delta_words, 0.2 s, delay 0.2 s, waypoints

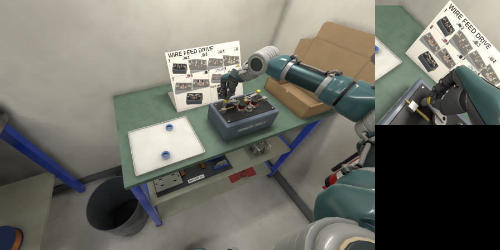R 167 422 553, 0 100 -1, -52 1 85, 0, tips 15 39 125, 24 51 126, 6 53 125, -10 40 66, -21 39 59. Camera 1442, 0 74 67, 100 0 0

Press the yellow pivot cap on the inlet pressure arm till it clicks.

R down 10 near 1 tipright 1t500508497i499495498m500496498r500500497l500500498
